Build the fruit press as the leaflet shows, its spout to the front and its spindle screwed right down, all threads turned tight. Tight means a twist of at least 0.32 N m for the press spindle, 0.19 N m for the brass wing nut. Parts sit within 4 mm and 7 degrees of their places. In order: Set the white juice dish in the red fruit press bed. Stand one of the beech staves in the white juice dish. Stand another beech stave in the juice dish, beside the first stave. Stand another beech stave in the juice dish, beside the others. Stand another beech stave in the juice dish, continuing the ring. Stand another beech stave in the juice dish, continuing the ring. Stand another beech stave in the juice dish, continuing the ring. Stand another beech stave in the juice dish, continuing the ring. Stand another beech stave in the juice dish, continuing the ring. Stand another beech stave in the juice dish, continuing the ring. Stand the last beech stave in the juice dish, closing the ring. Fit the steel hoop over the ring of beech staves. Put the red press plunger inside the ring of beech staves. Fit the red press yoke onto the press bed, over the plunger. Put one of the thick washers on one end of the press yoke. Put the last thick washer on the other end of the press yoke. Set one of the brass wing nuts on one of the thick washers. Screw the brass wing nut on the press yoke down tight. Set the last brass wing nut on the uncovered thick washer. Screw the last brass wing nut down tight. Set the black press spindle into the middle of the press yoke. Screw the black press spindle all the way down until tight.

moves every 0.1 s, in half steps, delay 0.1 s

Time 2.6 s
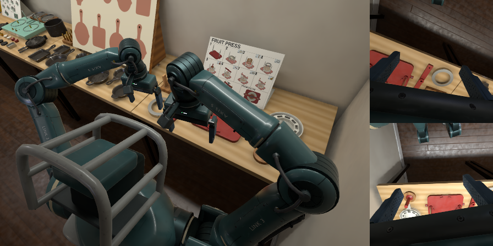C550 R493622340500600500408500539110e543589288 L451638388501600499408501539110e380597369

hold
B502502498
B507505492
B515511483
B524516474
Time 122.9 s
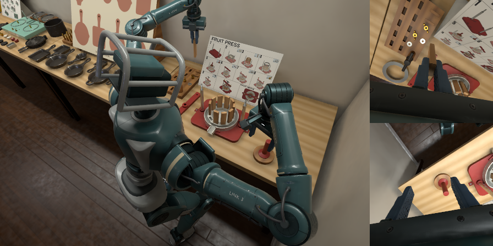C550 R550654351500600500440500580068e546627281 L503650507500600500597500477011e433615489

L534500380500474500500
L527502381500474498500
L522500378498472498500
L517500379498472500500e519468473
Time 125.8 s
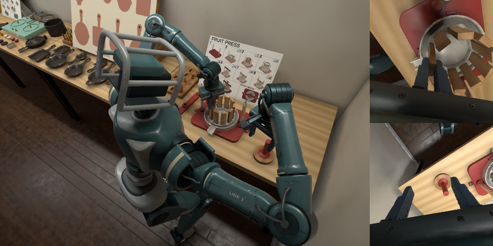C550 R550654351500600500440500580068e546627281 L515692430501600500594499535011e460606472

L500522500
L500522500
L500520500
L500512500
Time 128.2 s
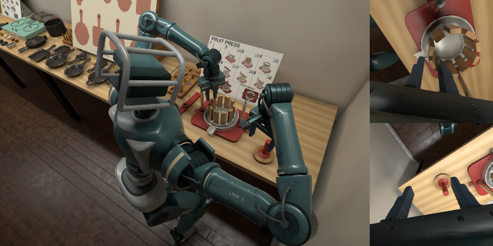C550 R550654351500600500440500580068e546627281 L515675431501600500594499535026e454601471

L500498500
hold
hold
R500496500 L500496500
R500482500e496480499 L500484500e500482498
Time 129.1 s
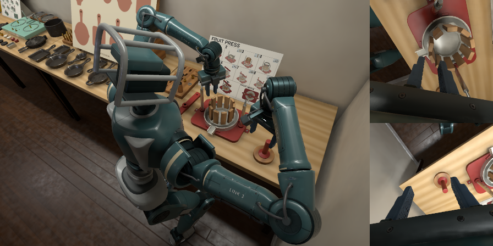C550 R551646351500600500440500580068e546618281 L515666430501600500594499535026e454593471

R500458500e500458500 L500458500e500458500
R500470500e500464498 L500470500e504460501
hold
hold
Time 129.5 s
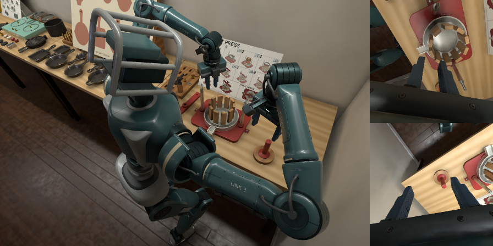C550 R551638351500600500440500580068e546611281 L515658430501600500594499535026e454585471

hold
hold
hold
B499499499
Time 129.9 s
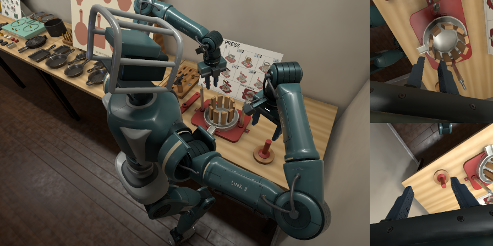C550 R551638351500600500440500580068e546611281 L515658430501600500594499535026e454585471

B498495490
B495488475
B491480458
B488474445
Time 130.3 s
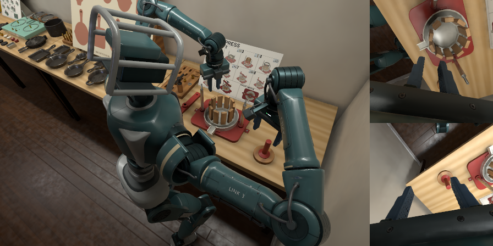C550 R550638336500600500448500585068e541611270 L522658418501600500596500527026e461585465

B486470436
B486468433
B486470436
B488473443
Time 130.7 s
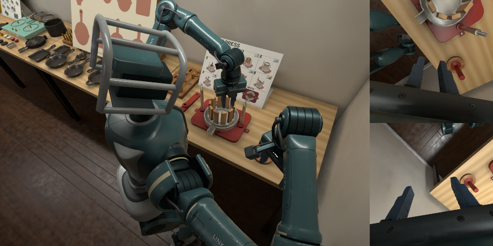C550 R545638307500600500463500593068e523611240 L531658392500600500599500510026e482585447

B491479455
B494486470
hold
hold
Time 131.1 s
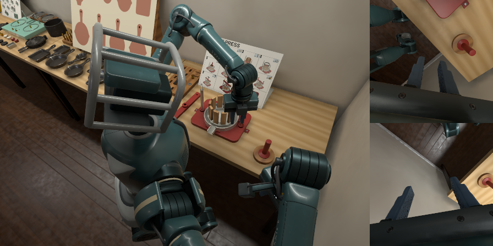C550 R540638291500600501472499596068e512611227 L534658377500600500600499501026e491585436

hold
hold
hold
hold
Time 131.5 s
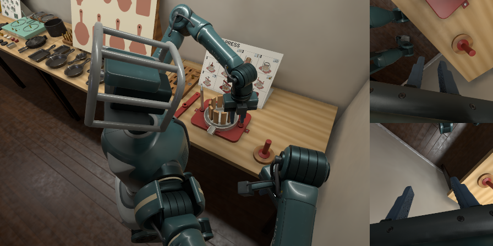C550 R541638292500600500471500596068e512611227 L534658378501600500600499501026e490585437

L500500500
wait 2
L492500521500494500500
L484500546500488500500
L474500575500482500500
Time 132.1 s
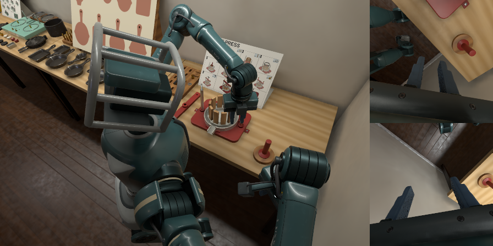C550 R541638291500600500471500596068e512611227 L533658382501600500600499505026e488585440

L469500594500478500500
L464500609500474500500
L461500617500470500500
L461500619500470502500
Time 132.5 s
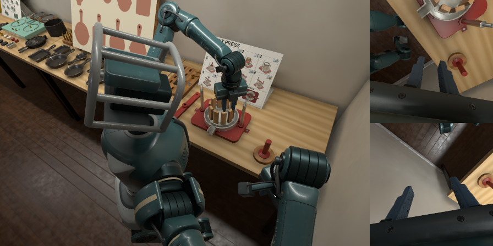C550 R541638292500600500471500596068e512611227 L526658404501600499597499523026e472589456

L461500619502470502500
L461500615502472500500e421570569
L459500615502470500506e423588566
L451502615502468502500e419594555
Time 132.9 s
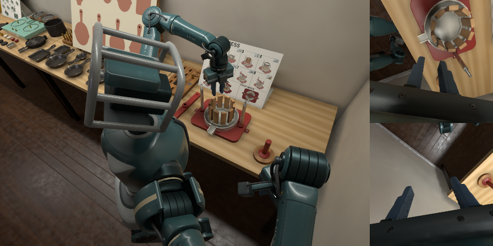C550 R541638291500600500471499596068e512611227 L519658425501600499591499541026e454603470

L442500611502468502519e415594542
L430498597502468500500
L420498585502468500521
L413502568502470500500
